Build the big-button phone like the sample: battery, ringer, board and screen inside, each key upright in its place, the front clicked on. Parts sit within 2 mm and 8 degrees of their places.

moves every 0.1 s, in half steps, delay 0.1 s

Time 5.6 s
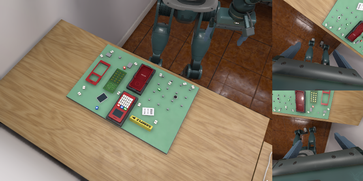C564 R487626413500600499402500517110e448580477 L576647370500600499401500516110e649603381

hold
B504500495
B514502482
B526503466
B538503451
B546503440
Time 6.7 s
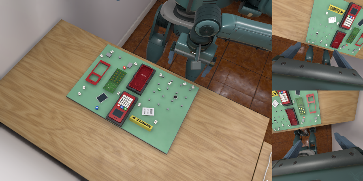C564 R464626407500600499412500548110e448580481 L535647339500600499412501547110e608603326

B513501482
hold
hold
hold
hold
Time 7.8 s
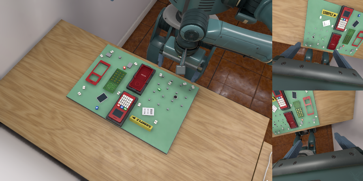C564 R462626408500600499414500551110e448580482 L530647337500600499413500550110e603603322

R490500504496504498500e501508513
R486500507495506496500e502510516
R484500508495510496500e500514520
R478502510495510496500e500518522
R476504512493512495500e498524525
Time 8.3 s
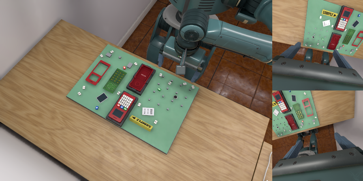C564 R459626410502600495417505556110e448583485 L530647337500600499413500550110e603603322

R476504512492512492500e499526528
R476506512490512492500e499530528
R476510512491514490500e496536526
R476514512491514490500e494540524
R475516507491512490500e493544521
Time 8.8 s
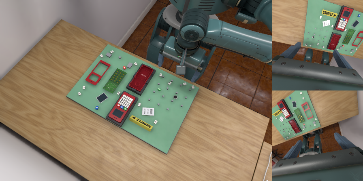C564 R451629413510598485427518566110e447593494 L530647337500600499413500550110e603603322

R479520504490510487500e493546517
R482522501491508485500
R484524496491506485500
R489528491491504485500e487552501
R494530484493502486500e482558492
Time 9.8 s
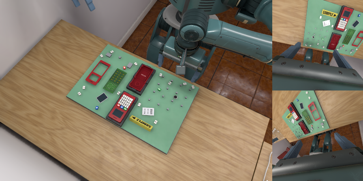C564 R447642406533590472437543565110e439618492 L530647337500600499413500550110e603603322

R518520458502488496500e477522451
R521516455503486499500e479510448 Le502498501
R520518456504486502500e479504446
R520510458504488506500e483494447 Le500502500
R518510462505488509500e487484449 Le500500500
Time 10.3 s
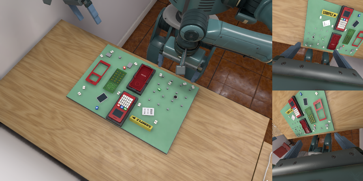C564 R453647393537591479429542557110e432622475 L530647337500600499413500550110e603603322

R515506465506488511500e490480450
R510504470508488512500e493472454
R507504473507490514500e495466459
R504500476506492516500e498464462
R501498481508494518500e500464463
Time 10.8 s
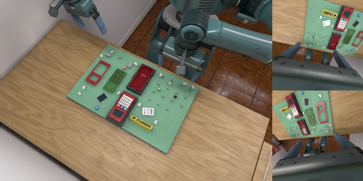C564 R455649384527596489419529552110e430614462 L530647337500600499413500550110e603603322

R498498484508496518500e502464468
R493496486506496516500e504464474
R489494489506496516500e507462479
R490494494506498518500e507464483
R489494495505500515500e507468488
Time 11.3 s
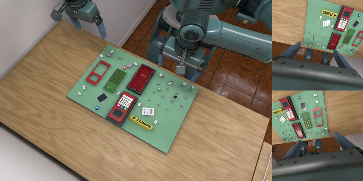C564 R453647381511599496414511550110e432604455 L530647337500600499413500550110e603603322

R488494497504500512500e507474488
R488492497504500512500e508474492
R490494498502500510500e507478494
R494496498501500507500e504486495
R496496500e503492497
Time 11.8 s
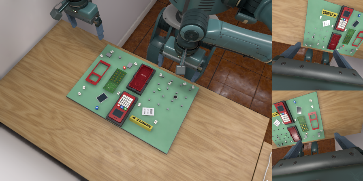C564 R451646380501600499414501550110e433598453 L530647337500600499413500550110e603603322

R497498501501500503500
hold
hold
hold
L492518494500496500460
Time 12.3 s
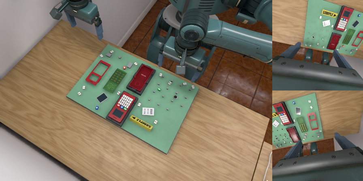C564 R450645380500600500414500550110e433597453 L530647337500600499413500550110e603603322

L481540488500490500460
L472562480500482500460
L465578475500478500463
L462588476500478500500
L462592476500476500500
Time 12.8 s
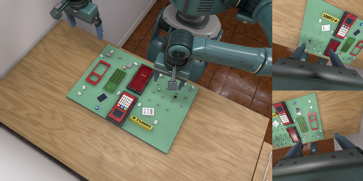C564 R450645380500600500414500550110e433597453 L522664332501600499406501535069e596611321

L461594473499476502500
L461598473499476502500
L463600474500478500500
L463596474500478500500
L469578481499482502500
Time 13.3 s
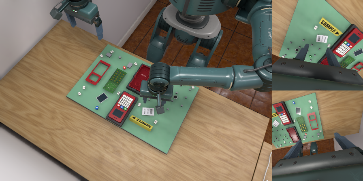C564 R450645380500600500414500550110e433597453 L512691324501600500401501513059e586625322

L478558486499486502500
L489530491
L497512497
hold
hold
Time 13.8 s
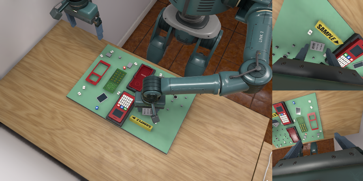C564 R450645380500600500414500550110e433597453 L509700322500600500400500507059e582630324

hold
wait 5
L502512501
L502522501
L502520501
L500510500
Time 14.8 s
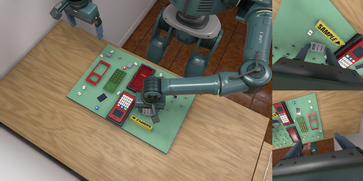C564 R450645380500600500414500550110e433597453 L509703322500600499400500507059e582632324

L500504500
L499502502500500500489
hold
hold
hold
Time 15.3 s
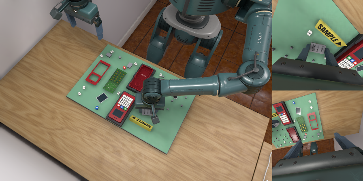C564 R450645380500600500414500550110e433597453 L509704322500600499400500507049e582632324

L500500500500500500497
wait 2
L500486500
L501472503500498500500
L499464519500484500500
L496462542502468501500e501478498
L493474569503450503500e498482499
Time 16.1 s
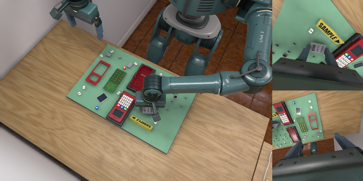C564 R450645380500600500414500550110e433597453 L509697325500600500400500499049e583628323

L491488589505436504500
L490494598505430504500
L490492598504428506500
L490496598502426505500
L489502593502428505500
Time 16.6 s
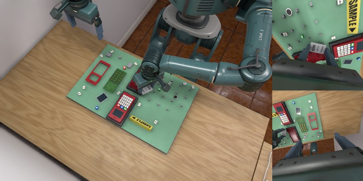C564 R450645380500600500414500550110e433597453 L507694350494600501420496441049e578628325

L493504575502442505500
L495504554500458504500
L497510527499478502500
L499516508
L500514500
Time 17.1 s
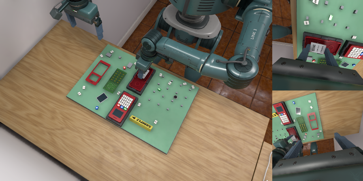C564 R450645380500600500414500550110e433597453 L505696366490600498449493414049e573630327

hold
hold
L501500498
hold
L500500500
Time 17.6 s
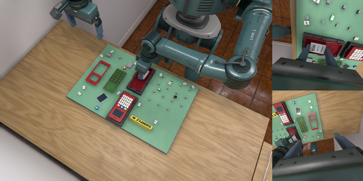C564 R450645380500600500414500550110e433597453 L505697365490600498449493414049e573631327

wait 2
L498504499
L498508499502498501500
L500508500
L502504501500500500500
L503502503
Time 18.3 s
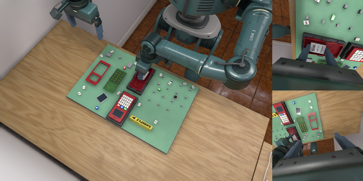C564 R450645380500600500414500550110e433597453 L505699365490599499450494414049e573631327

L502502505
L500502504503500497500
L499500502508500497500
L502500501508500497500
hold
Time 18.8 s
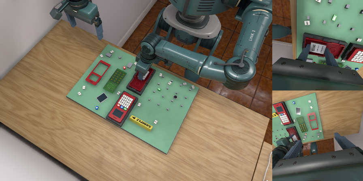C564 R450646380500600500414500550110e433597453 L505699366492600502449497414049e573632327

L503500497501500498500
L506500496501500498500
L503500497500500496500
L503502499497500492500
L503502499493500491500
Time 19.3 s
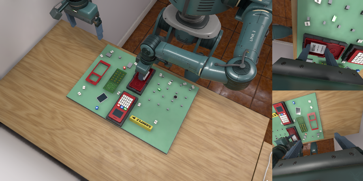C564 R450645380500600500414500550110e433597453 L506699366495600503449500414049e572632328

L501502498493500491500
L501502498496500494500
hold
hold
L500500500501500498506
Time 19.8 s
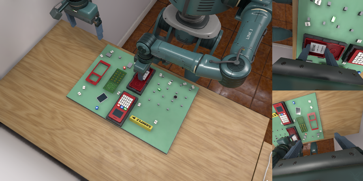C564 R450645380500600500414500550110e433597453 L505700366500600499449499414049e570631329

L500498500
L500494500
L500488500498500499469
L500490500
L498494499
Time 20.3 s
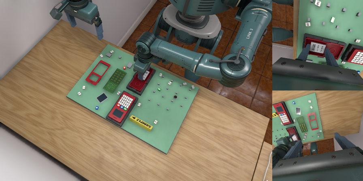C564 R450645380500600500414500550110e433597453 L506698366501600499450499414041e569630329

hold
L500502500
L500504500
L500506500
L500508500
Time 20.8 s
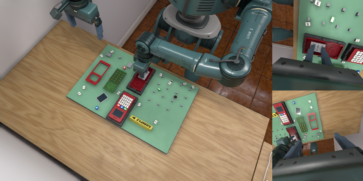C564 R450645380500600500414500550110e433597453 L505698365501600499449499414024e569631329

L500510500
L500510500
L500510500
L500514500
L500520500
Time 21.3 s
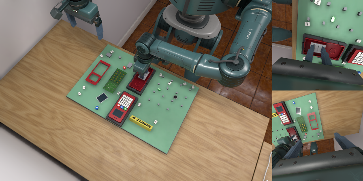C564 R451645380500600500414500550110e433597453 L505700366500600499449499414024e569631330

L500524500
L500528500
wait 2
L500516500
L500504500
L500502500
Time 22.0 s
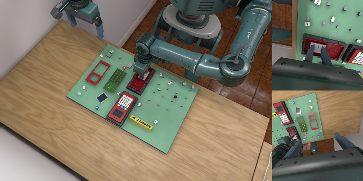C564 R451646381500600500414500550110e433597453 L505699366501600499449499414024e569631330

hold
hold
hold
hold
L500490500
L503478497502504501503
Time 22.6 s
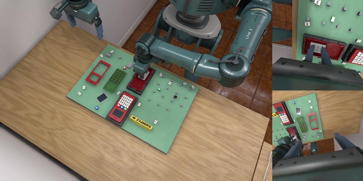C564 R450645380500600500414500550110e433597453 L505699366501600499449499414024e569631330

L517478485502518501500
L535488473500534500500
L556492459500554500500
L573494446500572500500
L577498441500578500500
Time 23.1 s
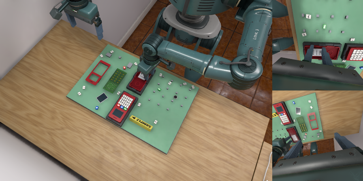C564 R450645380500600500414500550110e433597453 L515695358500600499424500435027e583627323

L579504440500580500500
L579512442500580500500
L573518444500576500500e581490493
L561518454500564500500
L544514467498546499500
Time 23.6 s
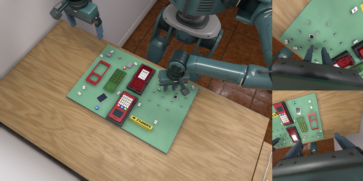C564 R450645380500600500414500550110e433597453 L536697342500600499400500502027e607625320

L522510483499524497500
L507504494
L500502500
hold
hold
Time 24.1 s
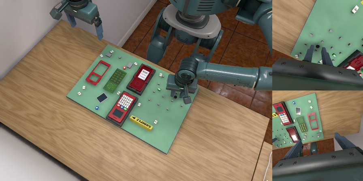C564 R450645380500600500414500550110e433597453 L540699339501600499402501518027e610625320

hold
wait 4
L500516500
L500528500499500502500
L500524500
L500512500
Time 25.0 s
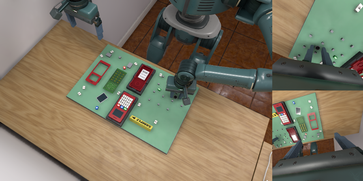C564 R450645380500600500414500550110e433597453 L540703339500600499402500518027e609627320

hold
L500500500500500500487
L500500500
hold
hold
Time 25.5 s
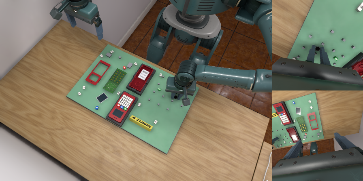C564 R450645380500600500414500550110e433597453 L540704339500600499402500518017e609627320

hold
L500500500500500500497
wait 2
L500486500
L497472501
L480474507
L457482515
L432480523
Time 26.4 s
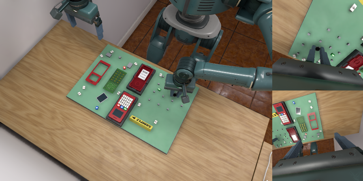C564 R450645380500600500414500550110e433597453 L536699341500600499402500518017e605625320

L414478529
L406482532
L406488532
L406496534
L411502532
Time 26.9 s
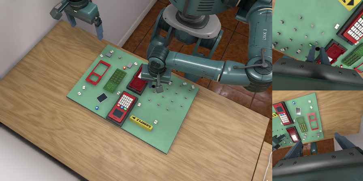C564 R450645380500600500414500550110e433597453 L510695349500600499402501518017e579626324

L428506526
L449508518
L473512508
L490518502
L500514500
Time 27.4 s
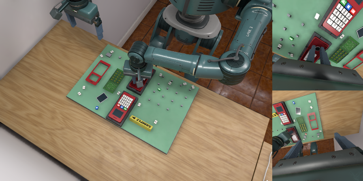C564 R450645380500600500414500550110e433597453 L498698354500600499402501518017e567629330

L502506501500500500500
hold
L501502498
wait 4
L500502500
L500504500
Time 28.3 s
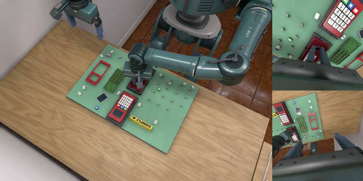C564 R450645380500600500414500550110e433597453 L498699354500600499402500518017e568629330

L500504500
L500504500
hold
L500502500
hold
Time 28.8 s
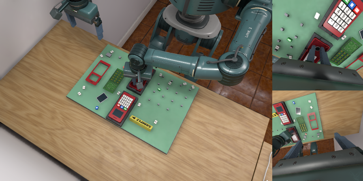C564 R450645380500600500414500550110e433597453 L498700354500600499402501518017e568630330

hold
L500500500500500500507
hold
hold
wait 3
R507518488500500500460 L500488500
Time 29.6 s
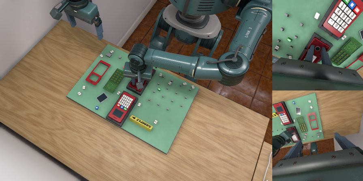C564 R450645380500600500414500550110e433597453 L498700354500600499402501518024e568630330

R514538476500500500460 L503476497500500500503
R524562464500500500460 L521474485e523478486
R529578456498500499461 L546474474e548476474
R533586451 L572468457e573474465
R532590450e507524436 L590462445
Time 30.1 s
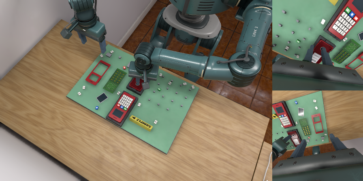C564 R457663370500600500414500550070e434601441 L508692348500600498402500518027e578624325

R532594450e509522432 L599460439
R533596451 L602466438
R533602451 L602474438
R531602452 L602480438
R525582461 L601486440
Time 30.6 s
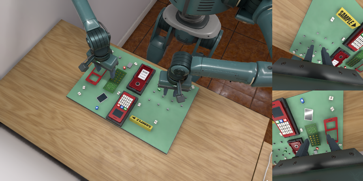C564 R465688358500600500413500550058e437608425 L533684333500600499402500518027e603619320

R518558473 L597490443
R508532486 L578492453
R502512496 L555496467
L528498484
L509500495
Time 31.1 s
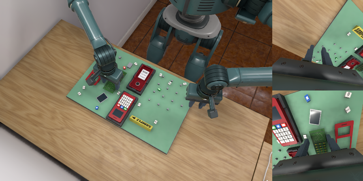C564 R468699353500600499413500550058e440615416 L555682320500600499402500518027e629618323

hold
hold
hold
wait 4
R501512503
R500524504
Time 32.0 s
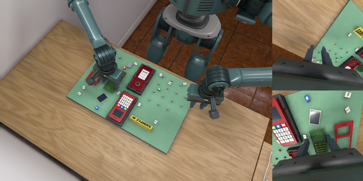C564 R468700353500600499414500550058e440616416 L555682320500600499402501518027e629618323

R501522503
R500512500
hold
R499502502500502500489
hold
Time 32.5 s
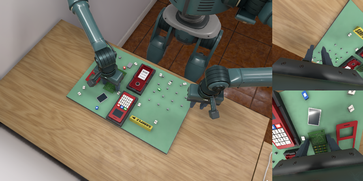C564 R468703353500600499414500551058e440617416 L555682320500600499402501518027e629618323

R500500500
hold
hold
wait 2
R500500500500498500493
hold
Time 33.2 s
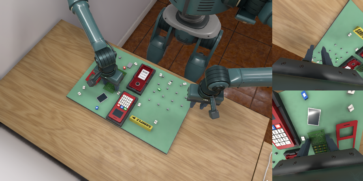C564 R468703353500600499414500550052e440618416 L555682320500600499402501518027e629618323

R500500500500500500504
hold
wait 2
R500472500e501476503
R502448501e499466508
R519454501499500502500
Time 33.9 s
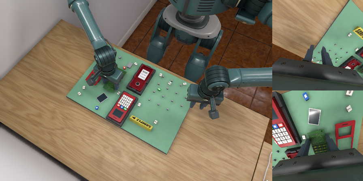C564 R468699353500600499414500550052e440616416 L555682320500600499402501518027e629619323

R540476504500500504500
R561486504501500507500
R578488505501502507500
R586494506500502506500
R585500505500500506500
